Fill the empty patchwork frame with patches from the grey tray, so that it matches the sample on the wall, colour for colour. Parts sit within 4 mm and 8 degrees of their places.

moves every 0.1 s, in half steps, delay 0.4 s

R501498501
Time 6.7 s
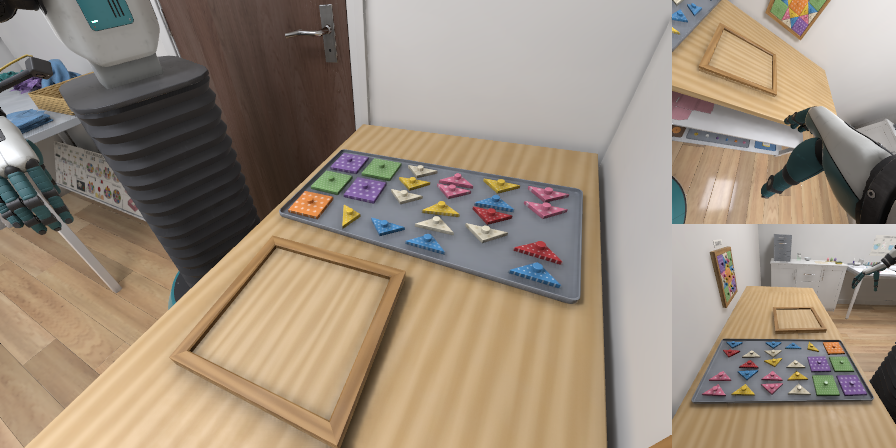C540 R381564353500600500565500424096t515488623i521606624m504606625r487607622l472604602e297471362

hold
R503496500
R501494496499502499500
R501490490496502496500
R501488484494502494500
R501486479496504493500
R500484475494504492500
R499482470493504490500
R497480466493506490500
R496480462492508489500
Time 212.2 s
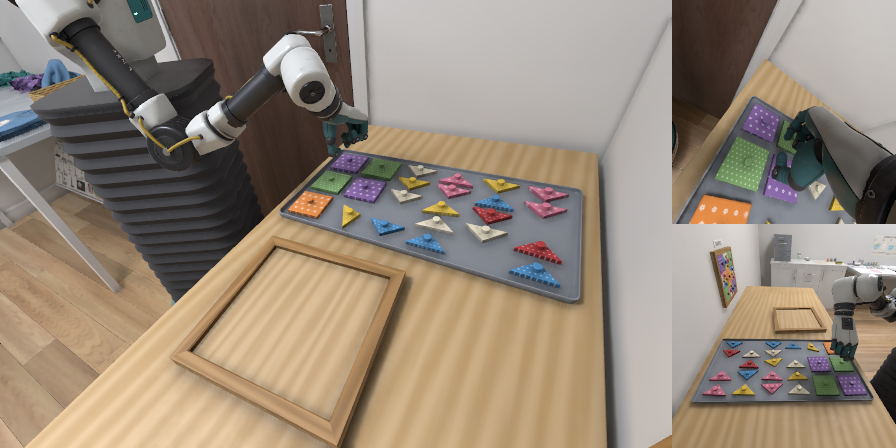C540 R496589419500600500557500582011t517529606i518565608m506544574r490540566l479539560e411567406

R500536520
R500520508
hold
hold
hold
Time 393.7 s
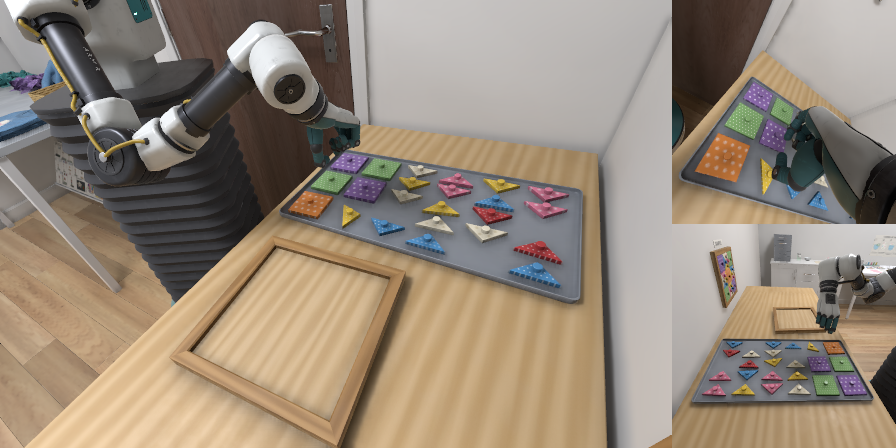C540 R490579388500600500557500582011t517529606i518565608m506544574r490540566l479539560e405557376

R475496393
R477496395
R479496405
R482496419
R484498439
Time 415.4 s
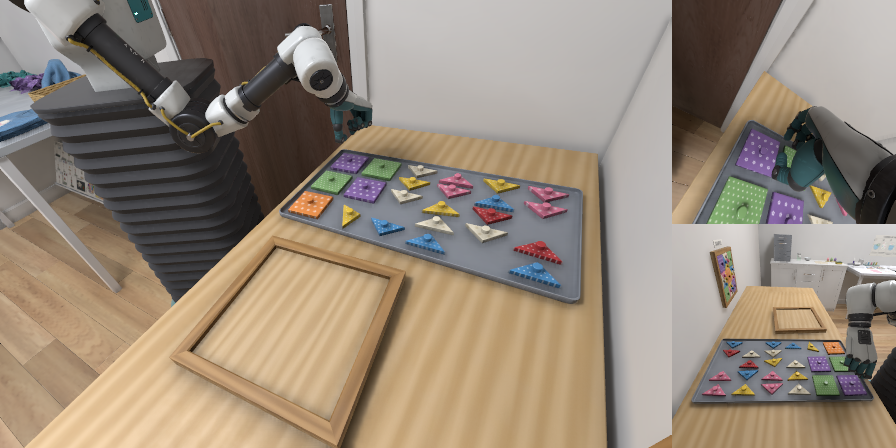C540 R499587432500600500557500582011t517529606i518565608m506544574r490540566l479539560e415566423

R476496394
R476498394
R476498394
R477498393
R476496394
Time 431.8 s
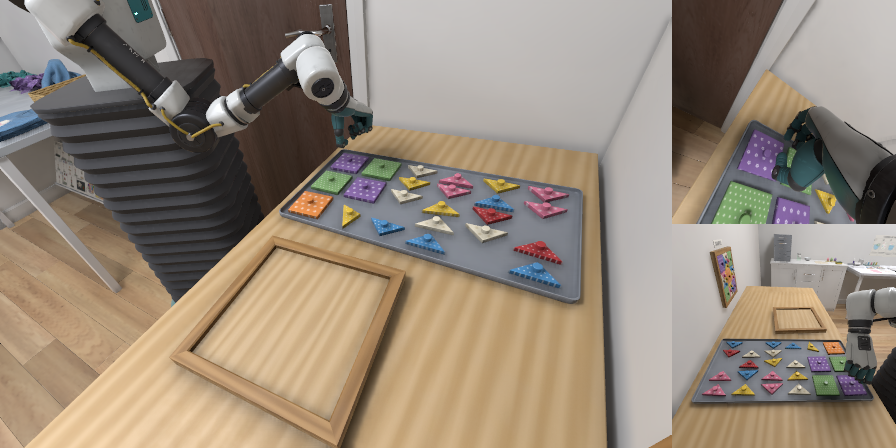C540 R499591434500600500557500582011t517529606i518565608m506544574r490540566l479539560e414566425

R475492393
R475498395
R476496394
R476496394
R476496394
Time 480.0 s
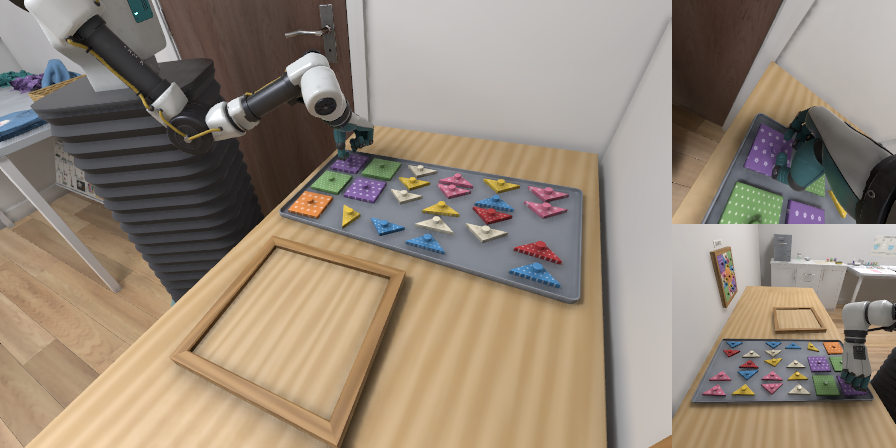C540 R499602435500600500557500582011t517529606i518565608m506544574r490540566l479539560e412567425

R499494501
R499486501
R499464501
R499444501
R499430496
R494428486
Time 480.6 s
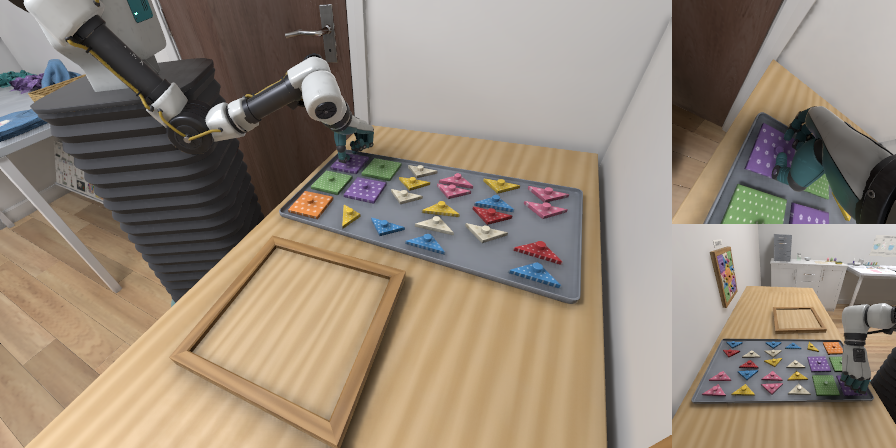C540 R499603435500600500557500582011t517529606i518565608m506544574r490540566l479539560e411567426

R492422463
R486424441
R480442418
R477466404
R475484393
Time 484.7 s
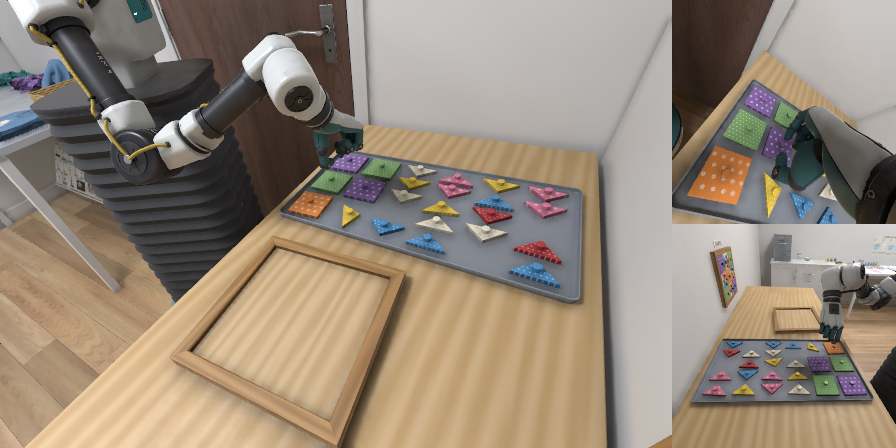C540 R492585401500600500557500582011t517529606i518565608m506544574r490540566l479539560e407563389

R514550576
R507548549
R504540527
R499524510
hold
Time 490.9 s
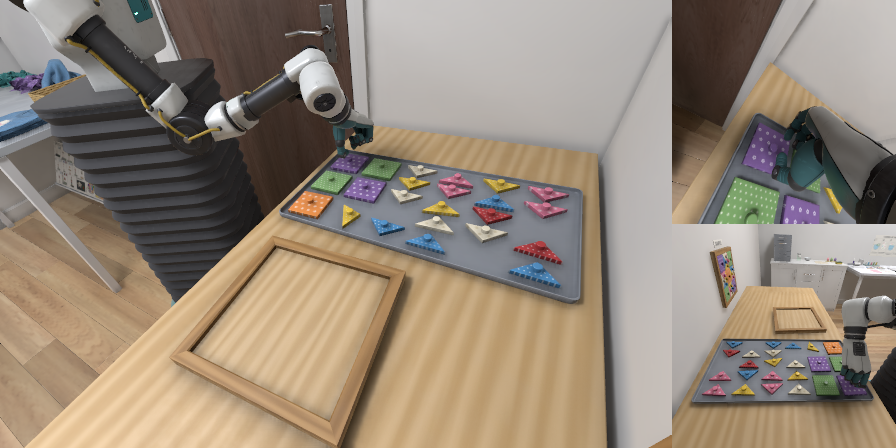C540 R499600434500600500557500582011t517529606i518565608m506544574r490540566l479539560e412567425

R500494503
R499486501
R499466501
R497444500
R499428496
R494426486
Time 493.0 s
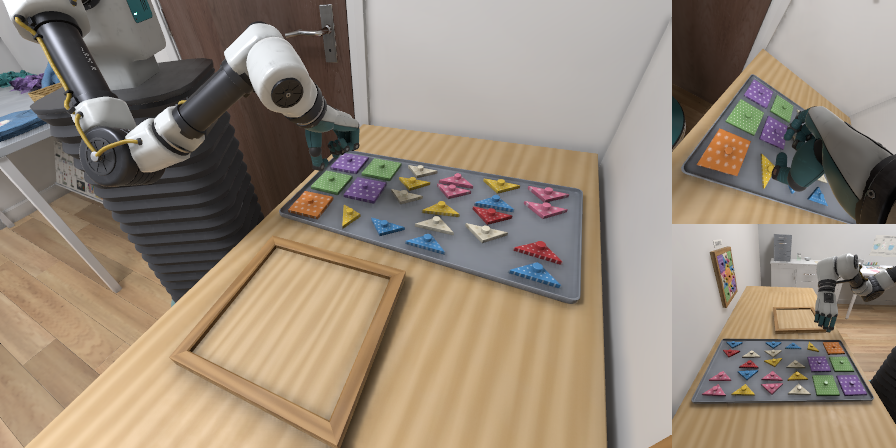C540 R489579385500600500557500582011t517529606i518565608m506544574r490540566l479539560e402554370

R476496397
R479496405
R480496421
R486496441
R487496456
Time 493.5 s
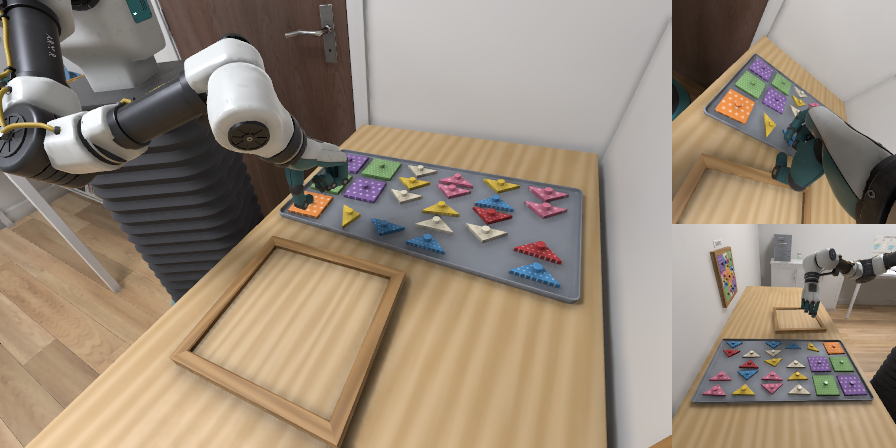C540 R483579358500600500557500582011t517529606i518565608m506544574r490540566l479539560e395539353

R493498479
hold
hold
hold
R506496534
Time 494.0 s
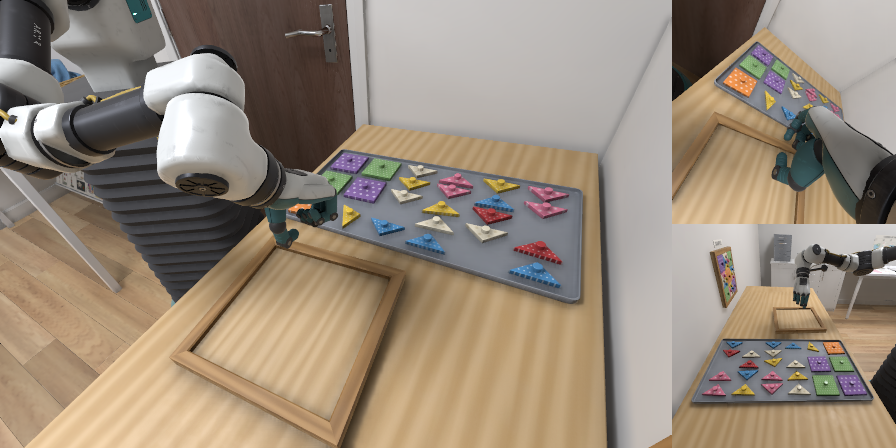C540 R479579339500600500557500582011t517529606i518565608m506544574r490540566l479539560e395532348

R513496566
R517498596
R521500612
R523502622
R524504620
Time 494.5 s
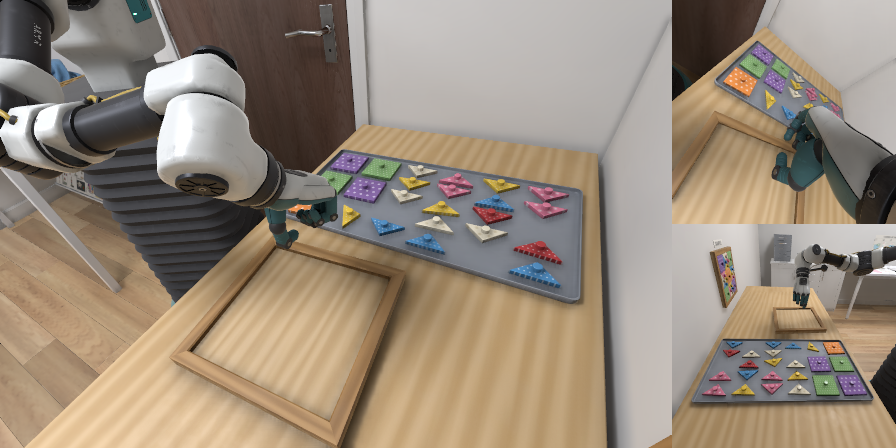C540 R480579341500600500557500582011t517529606i518565608m506544574r490540566l479539560e395532348

R523506619
R523508616
R523510616
R524514620
R524516617
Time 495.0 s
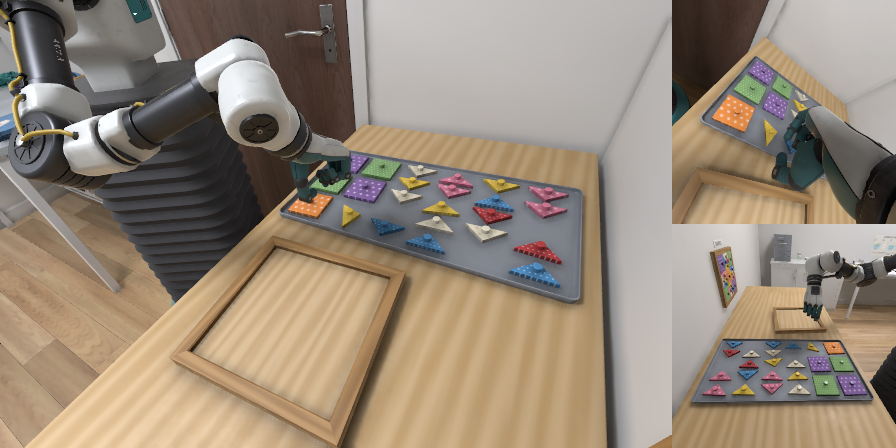C540 R486580369500600500557500582011t517529606i518565608m506544574r490540566l479539560e396544357

R523518616
R521522615
R521526615
R521534615
R520540610
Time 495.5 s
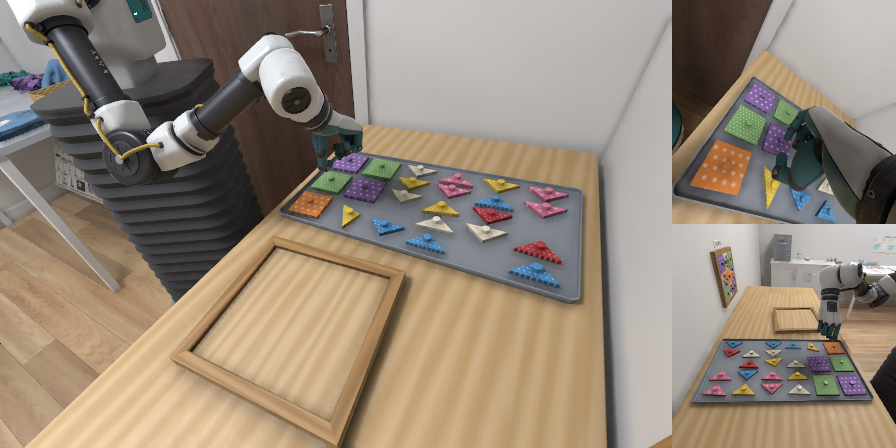C540 R492584398500600500557500582011t517529606i518565608m506544574r490540566l479539560e405561382

R517548596
R513550575
R508548548
R503540525
R499522510
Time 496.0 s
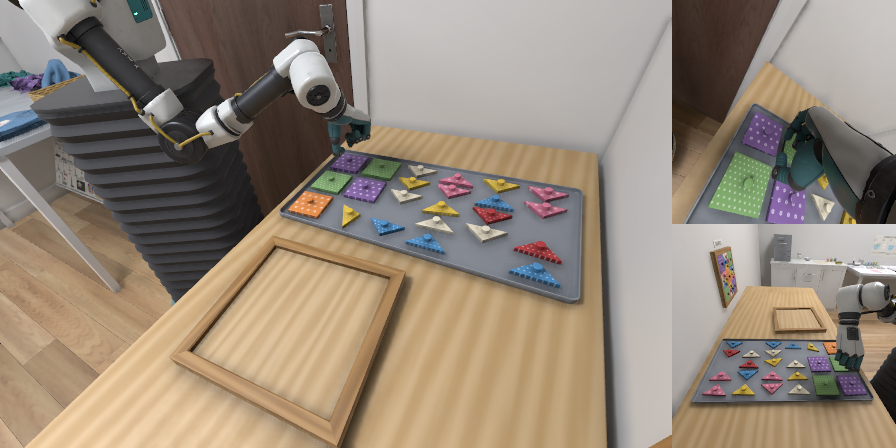C540 R498593426500600500557500582011t517529606i518565608m506544574r490540566l479539560e412567415

hold
hold
hold
R500494503
R499488501
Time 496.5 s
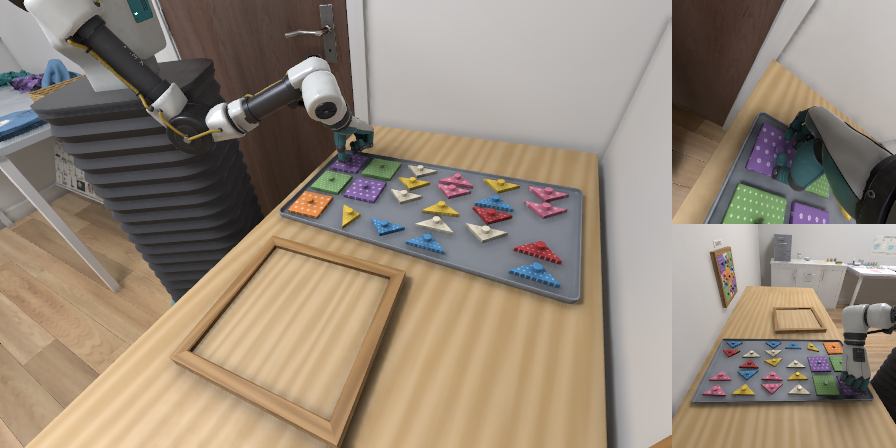C540 R499603435500600500557500582011t517529606i518565608m506544574r490540566l479539560e411567425

R499466501
R499444499
R499428496
R494426486
R490422465
R486424441
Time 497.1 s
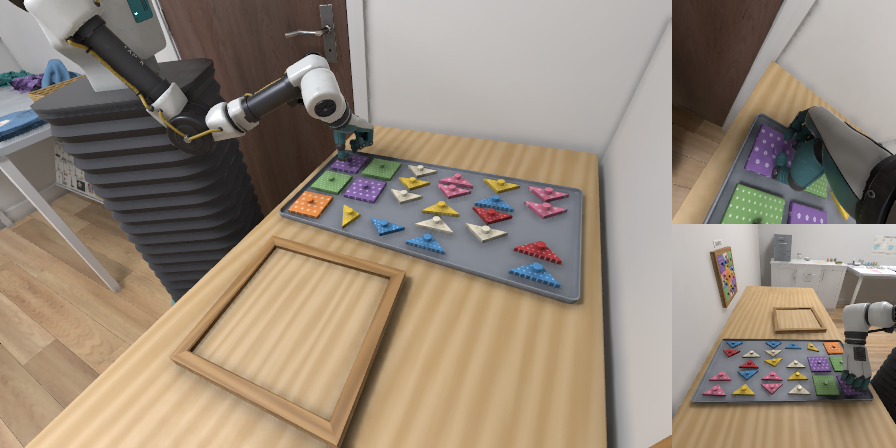C540 R499601435500600500557500582011t517529606i518565608m506544574r490540566l479539560e412567426

R482442417
R477464401
R476484394
R476492394
R476496394
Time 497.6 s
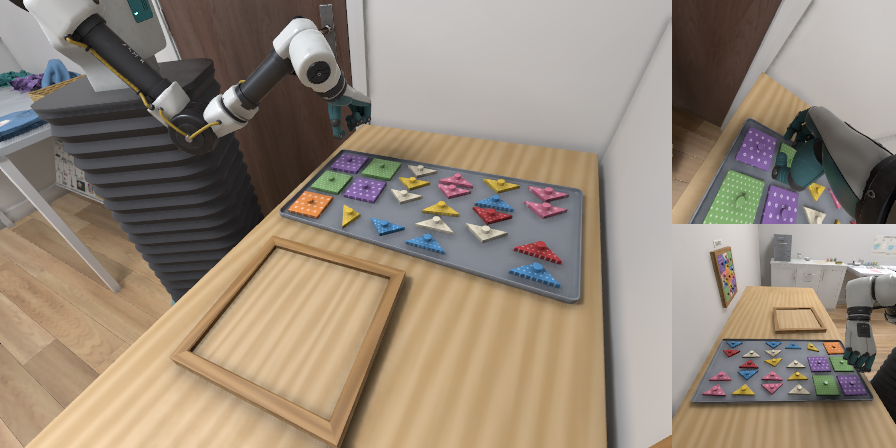C540 R498583428500600500557500582011t517529606i518565608m506544574r490540566l479539560e415566419

R476496394
R476498394
R476498394
R476496394
R475496393
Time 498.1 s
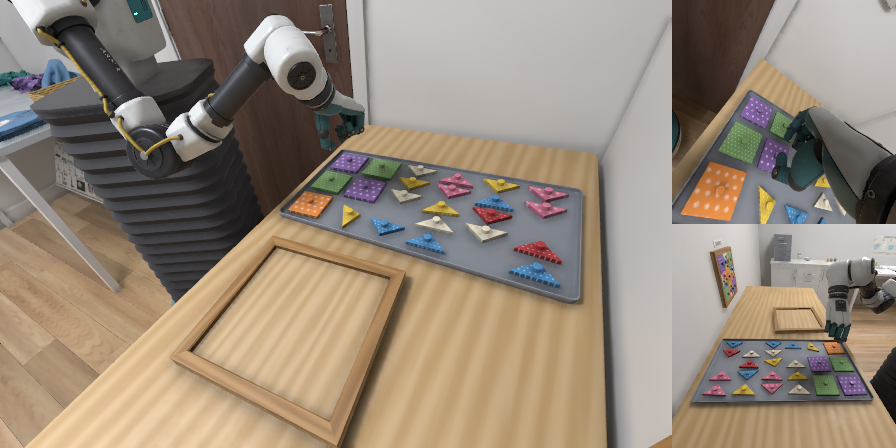C540 R493579402500600500557500582011t517529606i518565608m506544574r490540566l479539560e409562388

R476496394
R475498393
R476498394
R476496394
R479496405
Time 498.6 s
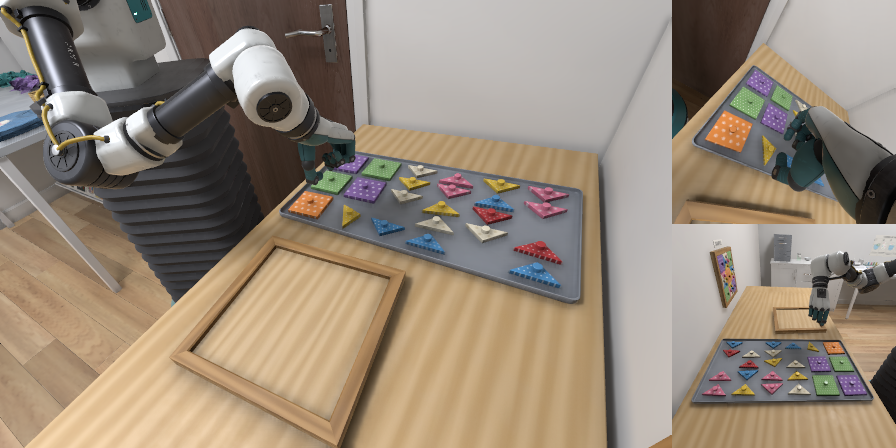C540 R487579374500600500557500582011t517529606i518565608m506544574r490540566l479539560e399548362

R482496422
R484496439
R489496458
R493496479
hold
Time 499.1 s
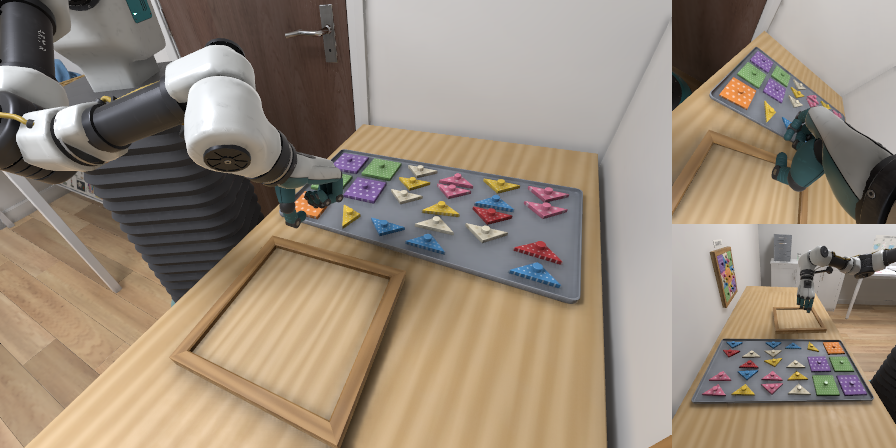C540 R481579348500600500557500582011t517529606i518565608m506544574r490540566l479539560e394534350

hold
hold
R504498533
R511498565
R517498596
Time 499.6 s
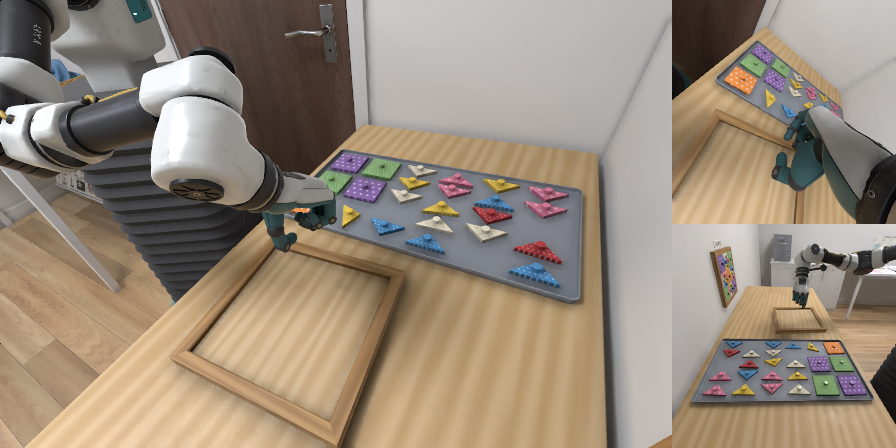C540 R479579338500600500557500582011t517529606i518565608m506544574r490540566l479539560e395532348

R520498610
R521502617
R521504617
R523506619
R523506619
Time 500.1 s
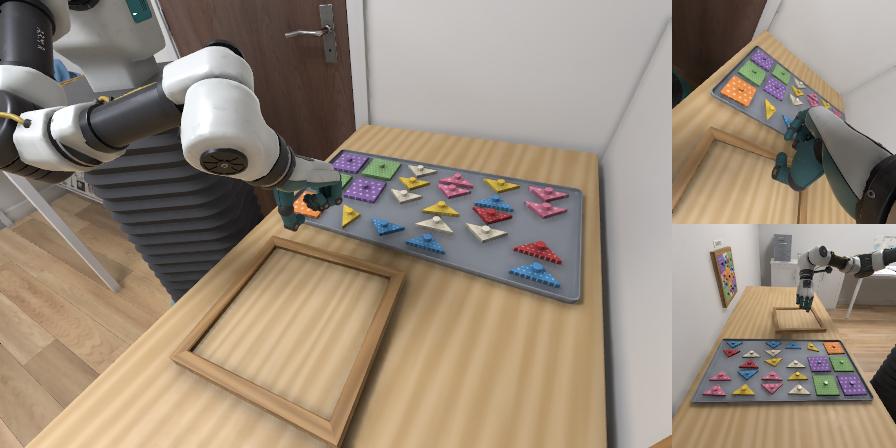C540 R482579351500600500557500582011t517529606i518565608m506544574r490540566l479539560e394535350

R523508619
R521510617
R521514615
R521516617
R520520616
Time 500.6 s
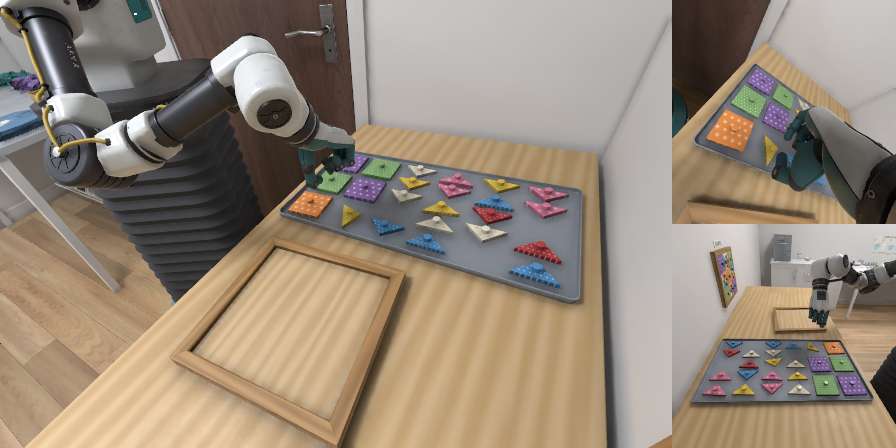C540 R488581380500600500557500582011t517529606i518565608m506544574r490540566l479539560e399550364

R520522613
R521530612499498499500
R518536609
R517540596
R513544578
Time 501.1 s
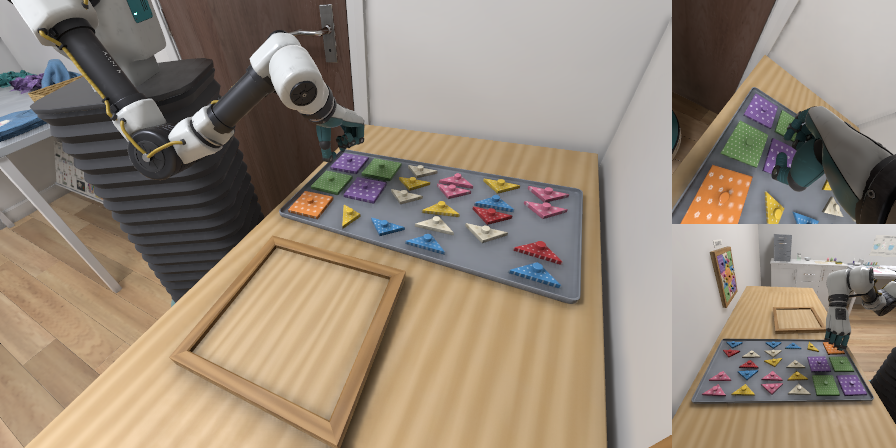C540 R493586409500600500558500582011t517529606i518565608m506544574r490540566l479539560e408565394

R508544551
R504538530
R500522511
hold
R499498501500500500500
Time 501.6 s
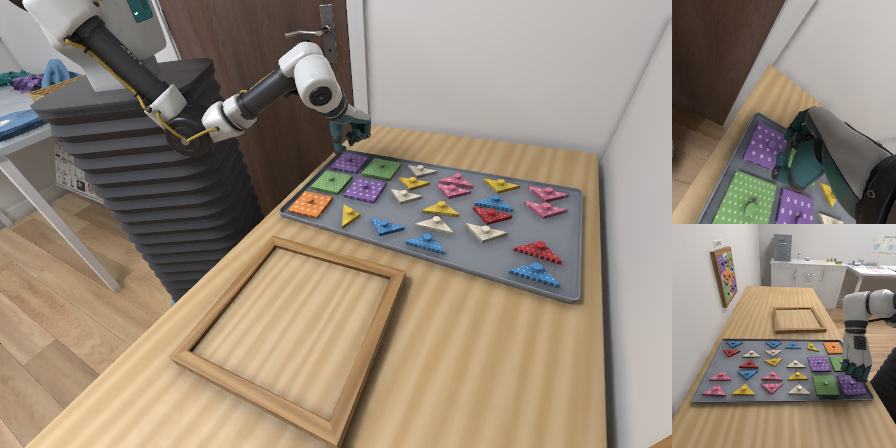C540 R498596433500600500557500582011t517529606i518565608m506544574r490540566l479539560e412567422

hold
hold
R499508501
R500518500
R497524500
R497518500
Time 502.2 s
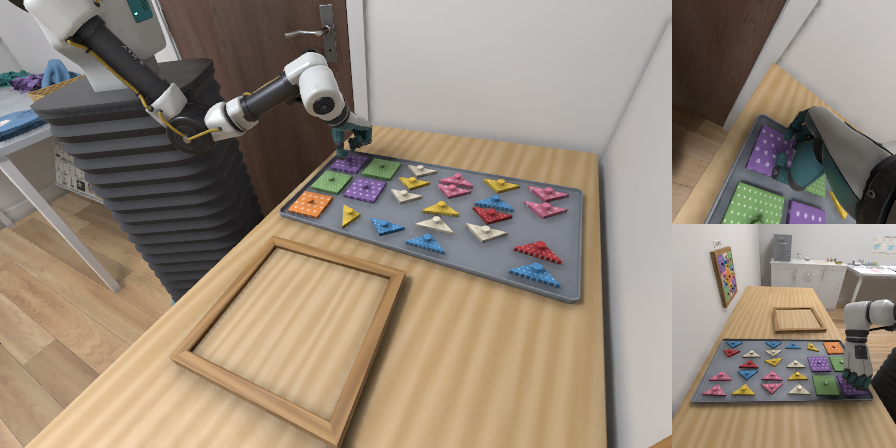C540 R499601435500600500557500582011t517529606i518565608m506544574r490540566l479539560e411567426

R499512501
R499506501
hold
hold
hold
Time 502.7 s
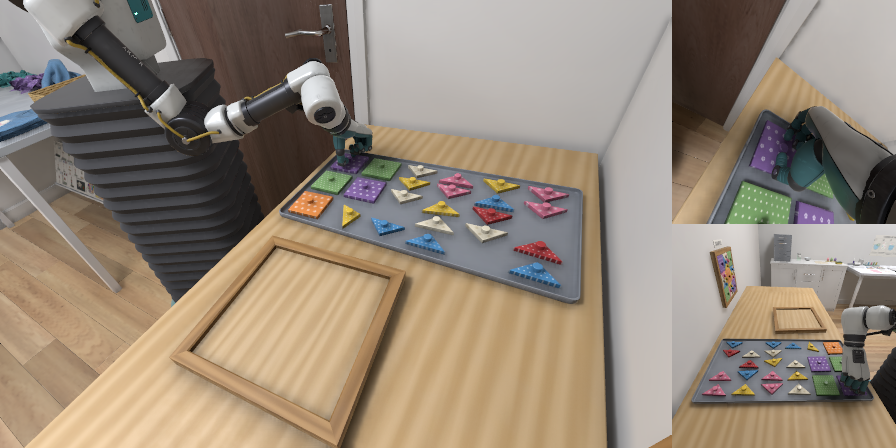C540 R499606435500600500557500582011t517529606i518565608m506544574r490540566l479539560e410568425

Ri499500500
hold
R499500501
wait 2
R497498500t500505500i500496501
R497494500
R497476500i500495500
R497456500t501498500i501495500
R499440487i501495500
R496438467t500497500i501495500
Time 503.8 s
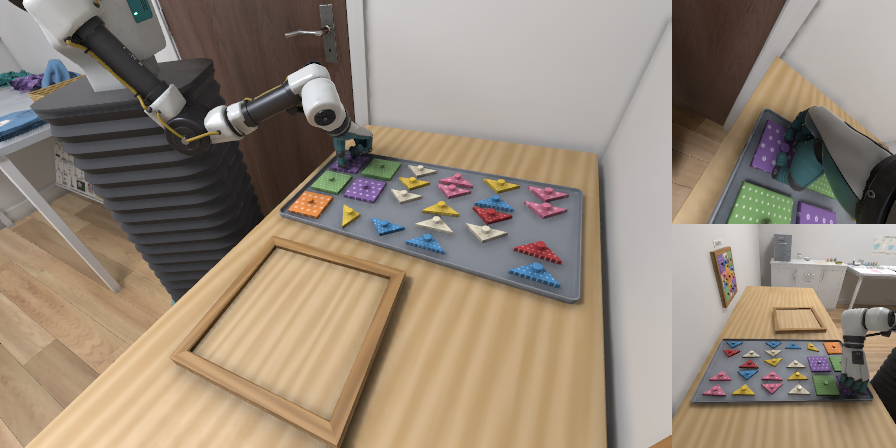C540 R499606435500600500557500582009t517530606i518564607m506544574r490540566l479539560e410568425

R492444432i500495500
R486458407i500495500
R482476391500498500500t500502499i500499499r500500499l500500499
R479488385t500504499i500499499m500500498r500500497l500500498
R475494387t500505500i500498500m500500501r499500500l500501500
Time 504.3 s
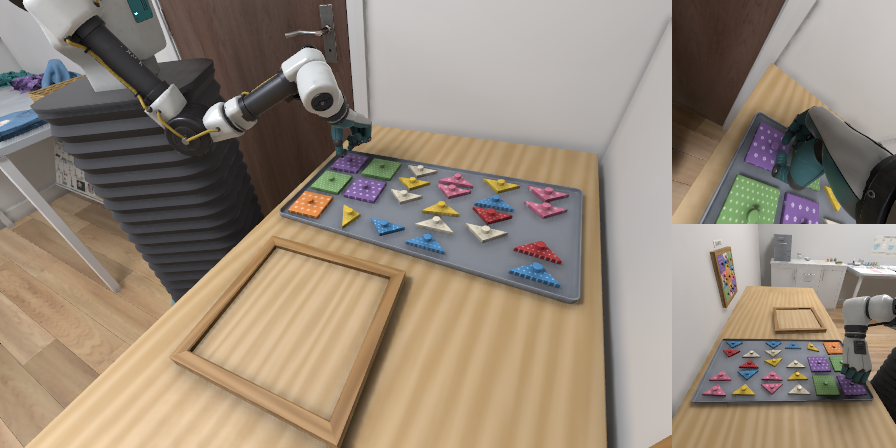C540 R498597432500600500557500582005t518530607i519557608m506544574r490540566l479539560e412567422

R472496387500498500500t500504500m500500501r500500501l500500501
R469498390t500504500
R466498387t500504500
R463498390t500504500
R460496390500498500500t500504500
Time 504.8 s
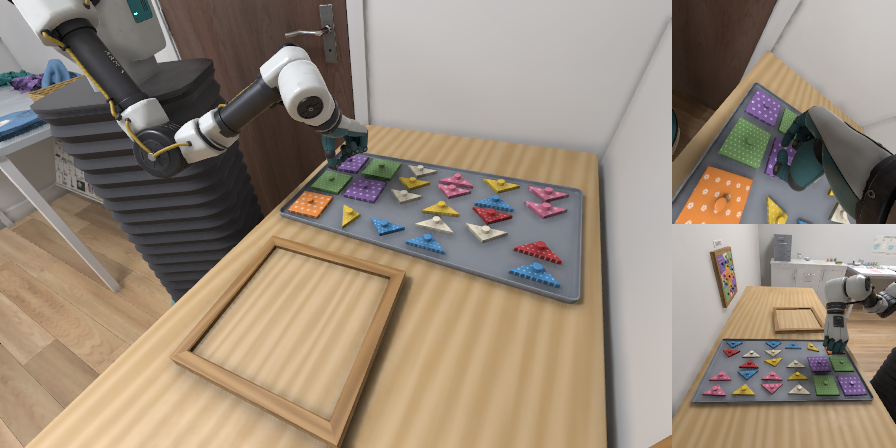C540 R494591405500600499556500583000t518534606i519553608m506543573r490540565l479539559e408565394

R458496393t500504500
R455496393500498500500t500500499i500498499
R452498395t500501499i500497498m500500498r500500498l500500498
R448496394500498500500m500500497r500500497
R443496395m500500497l501500497
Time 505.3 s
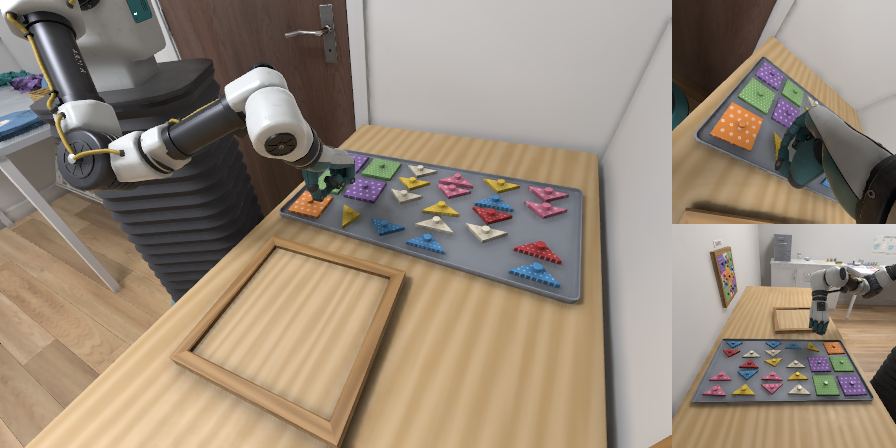C540 R485591376500600499555500584000t518539606i519552608m506543574r490540566l479539560e397553366

R443496398i500498499m500500497r500501498l501501498
R441496401500498500500
R436498402r499501499
R434500405l500500499
R432506407r500500499
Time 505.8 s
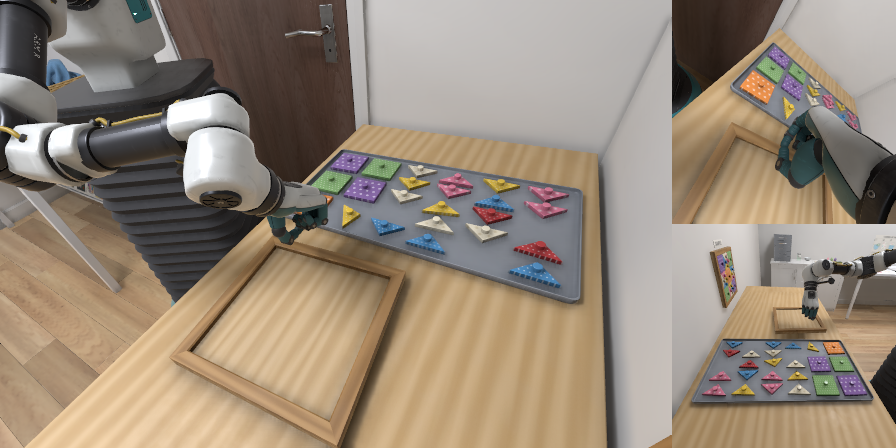C540 R473591349500600500553500585000t517539606i519551608m507544572r490540564l479539558e386535348

R438516418499498501500
R445528434
R463534460
R480534480
R493520496
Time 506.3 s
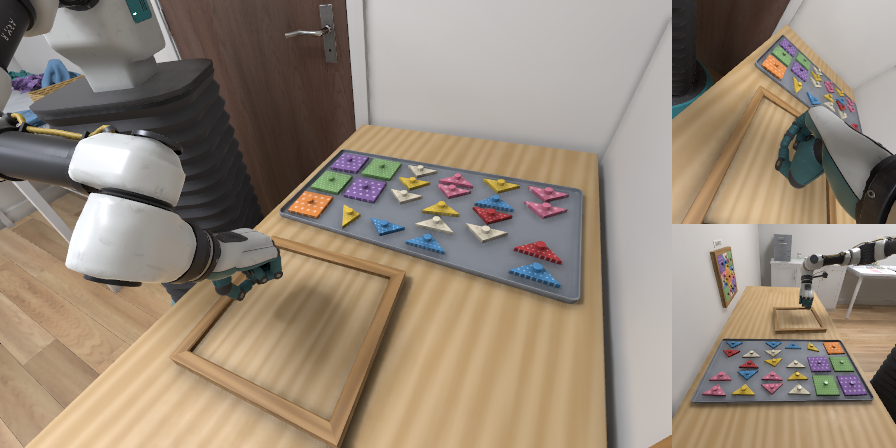C540 R458592324501600500553500585000t517539606i519551608m507544570r490541562l479540556e382522342

hold
hold
hold
hold
hold
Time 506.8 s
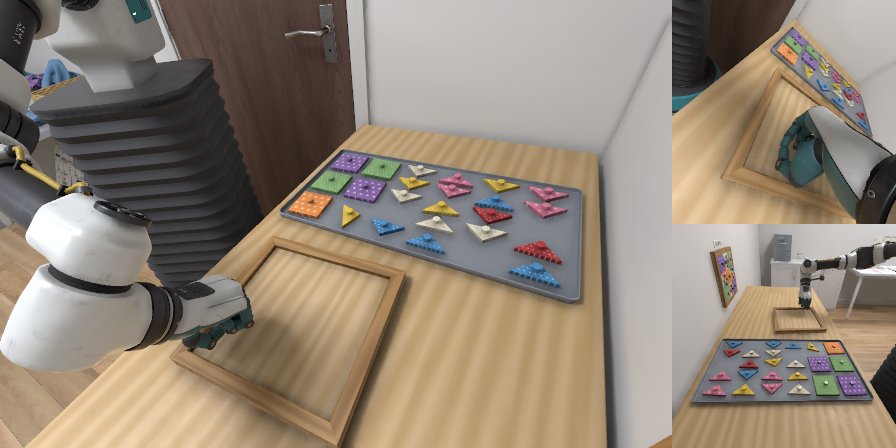C540 R450600313500600500552500585000t517539606i519551608m507543570r490541561l479540556e386527344

R497494506
hold
hold
hold
R499492504t500501499i500499499
R499486504t500496500i499505500m500500502r500500502l500500502
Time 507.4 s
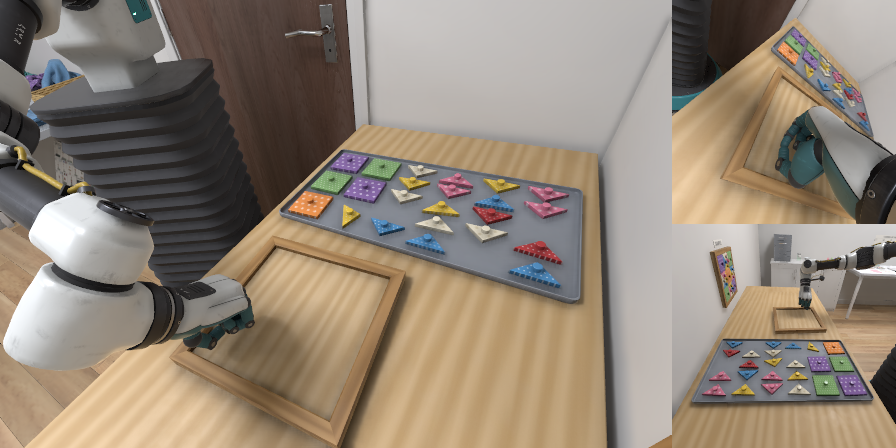C540 R449600313500600499552501586000t517539606i519551608m507543570r490541561l479540556e386527344

R497464503t500491501i498512500m500499503r500499503l500500503
R500442503t500490501i498513500m500499503r500499503
R508426506m500500502l500500502
R523426514500498500500t500497500r500500502
R545428525500490500500i500501500m500501501
R569432535501484499500
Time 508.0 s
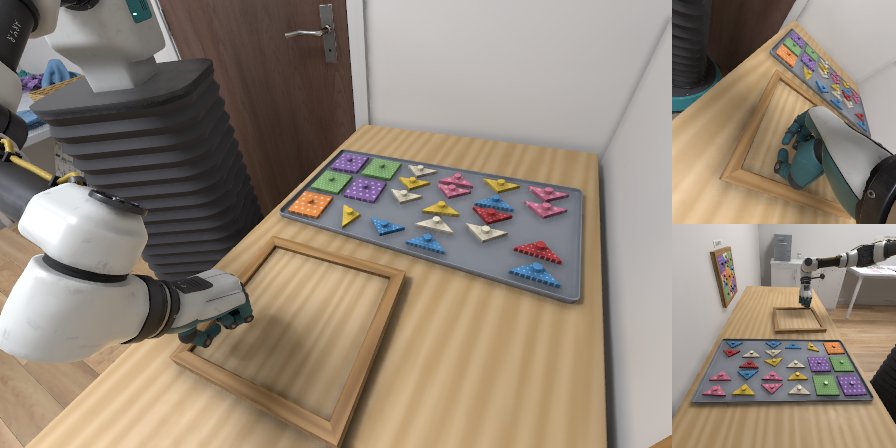C540 R450596313500600499552501585003t517533607i518559608m507543572r490540564l479540558e385525343

R588446545501480499500
R593464551500478500500
R595480561499478501500
R593488568499480501500
R588494579500482500500
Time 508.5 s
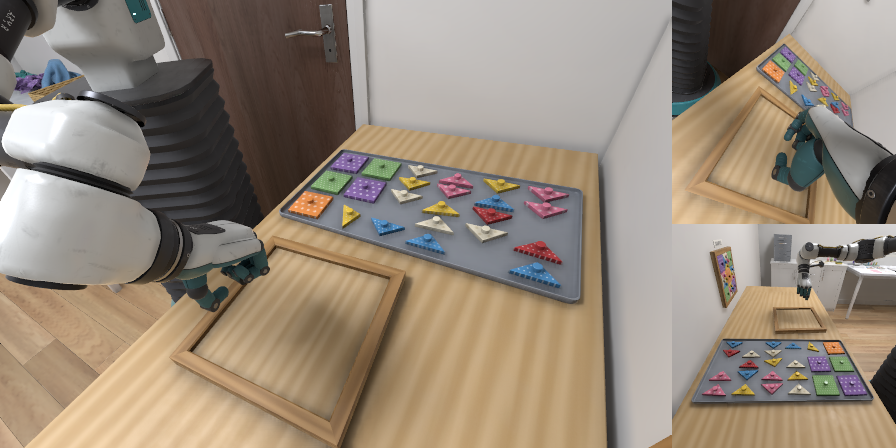C540 R460579318501600500545500589011t517529607i518565608m507543574r490540566l478540559e387520341

R579496588500484500500
R566496595500488500500
R552494600499492499500
R535496606499498499500
R520498613500504500500
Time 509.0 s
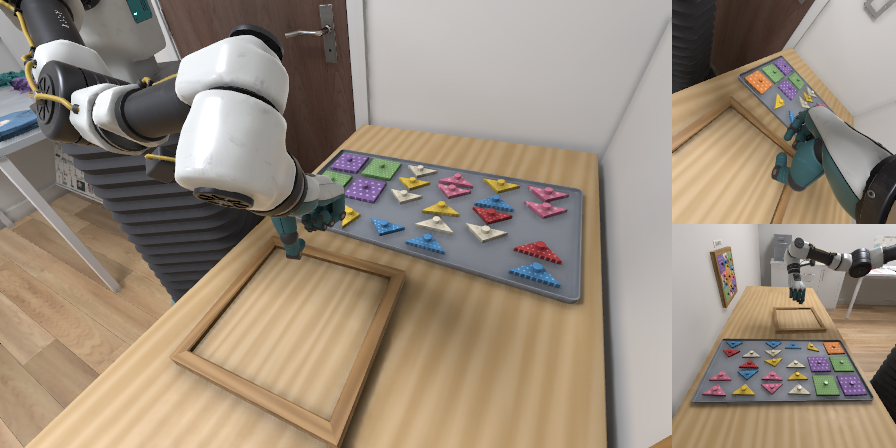C540 R484576334500600500529500596011t517529607i518565608m507544574r490540566l478540559e415529356

R501498615500510500500
R487496617500514500500
R470496615500516500500
R460496610503518500500
R450498609503522500500
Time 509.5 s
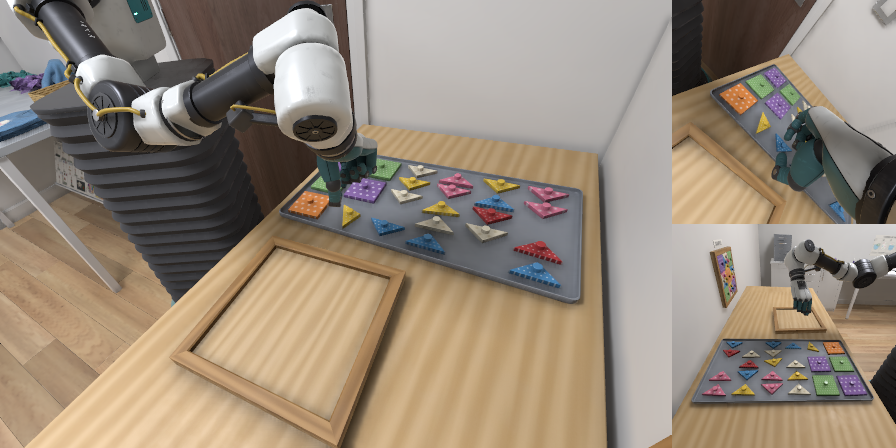C540 R495576360500600499526501596011t517529607i518565608m507544574r490540566l478540559e421538367

R445498603501524499500
R443498593501522499500
R448496581501520501500
R458496562501512501500
R467498544
